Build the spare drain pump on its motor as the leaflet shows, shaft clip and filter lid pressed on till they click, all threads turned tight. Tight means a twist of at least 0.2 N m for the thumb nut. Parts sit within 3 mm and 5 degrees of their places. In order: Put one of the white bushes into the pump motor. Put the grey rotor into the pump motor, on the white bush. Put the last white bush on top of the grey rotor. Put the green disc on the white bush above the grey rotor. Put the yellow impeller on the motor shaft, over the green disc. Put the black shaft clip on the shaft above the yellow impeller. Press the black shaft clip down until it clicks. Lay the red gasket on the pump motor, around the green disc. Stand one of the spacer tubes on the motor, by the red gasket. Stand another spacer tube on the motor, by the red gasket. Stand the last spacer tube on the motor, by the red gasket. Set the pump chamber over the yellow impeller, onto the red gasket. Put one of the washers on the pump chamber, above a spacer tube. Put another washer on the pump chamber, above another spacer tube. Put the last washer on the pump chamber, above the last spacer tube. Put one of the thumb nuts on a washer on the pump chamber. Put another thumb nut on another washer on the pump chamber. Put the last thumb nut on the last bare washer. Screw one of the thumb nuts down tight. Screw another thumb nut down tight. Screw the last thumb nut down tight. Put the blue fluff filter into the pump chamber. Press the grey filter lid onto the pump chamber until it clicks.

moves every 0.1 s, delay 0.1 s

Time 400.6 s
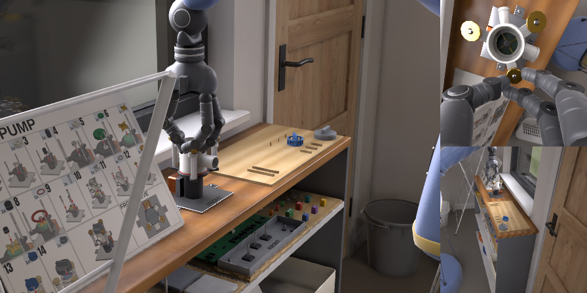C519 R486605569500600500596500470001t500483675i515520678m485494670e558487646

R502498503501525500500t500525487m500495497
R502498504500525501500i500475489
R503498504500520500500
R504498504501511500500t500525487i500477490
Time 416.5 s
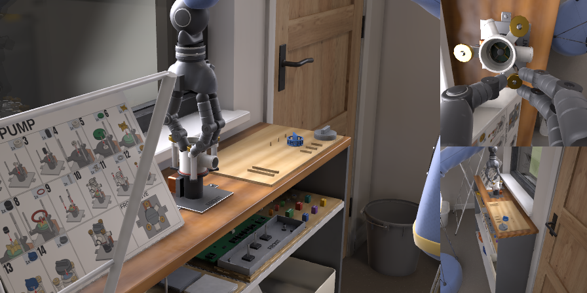C519 R486605572500600500586500449016t500479677i515517677m485516678e558489649

Rt500495499i500507500m500509500
Rt500494499i500508500
Rt500496500i500504501
hold
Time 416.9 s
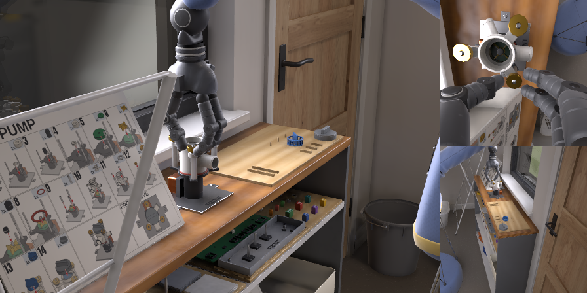C519 R486605572500600500586500448029t500473676i515525677m485524678e558490649

hold
R500499499500491500500t500501500
R500499499500476500500
R500499498500464501500
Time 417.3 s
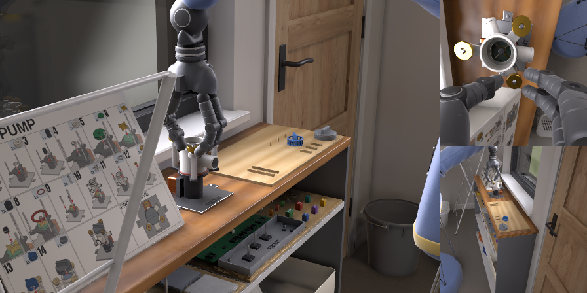C519 R486605572501600500590499457030t500473676i515525678m485526678e558489649

R500499497500460501500
R500498498500470500500
R500498499500486500500
R501499499500496500500
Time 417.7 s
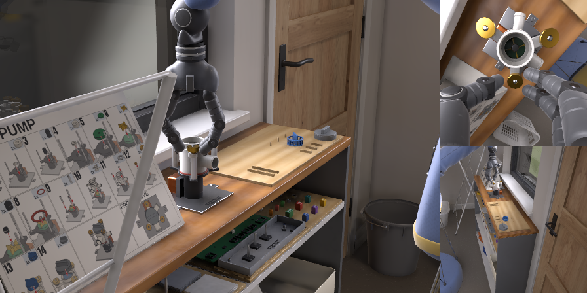C519 R486605572500600500600500503030t500473676i515525678m485526678e559485646

R501500499e499499498
hold
hold
Rt500504501i500495500m500495500
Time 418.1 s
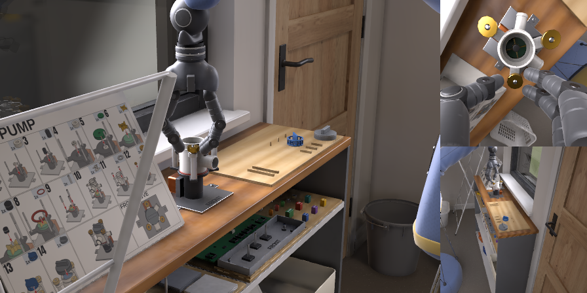C519 R486605572500600500600500505030t500473676i515525678m485526678e560484646

hold
Rt500504500i500494500m500495500
Rt500506500i500494500m500495500
Rt500506500i500494500m500495500
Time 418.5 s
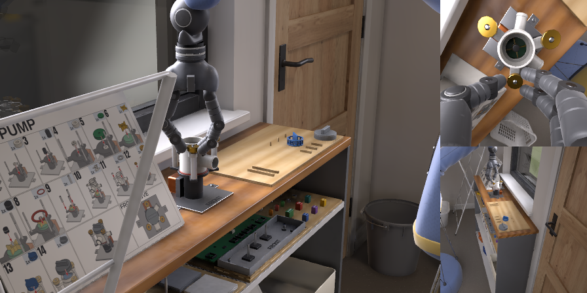C519 R486605572500600500600500505020t500477677i515520678m485521678e560484646

Rt500501500i500499500m500495500
Rm500495500
Rt500513495i500489496m500492497
Rt500525489i500480492m500485493
Rt500525489i500480492m500485493
Rt500525488i500479491m500485493
Rt500527487i500476490m500483493
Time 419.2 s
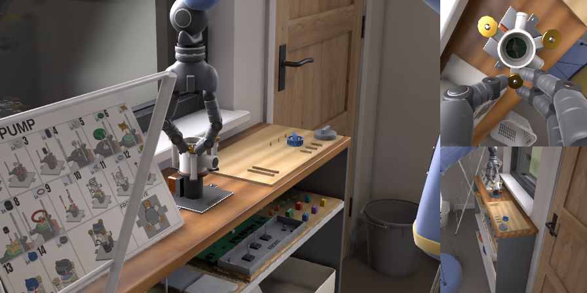C519 R486605572500600500600500505012t500481676i515518678m485514677e560484646

Rt500530484i500474488m500481491
Rt500531484i500473488m500480491
R501498499500504500500m500481491
R501498499500510500500
R501498499500514500500
R501498499500515500500
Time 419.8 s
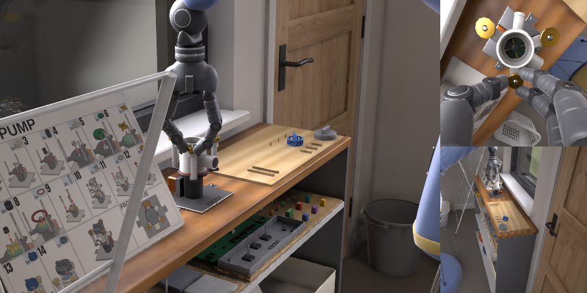C519 R486605572500600500600500498011t500482676i515517678m485513677e559485646

R501498499500515500500
R501498499500516501500
R501498498500517501500
R501498498500516500500
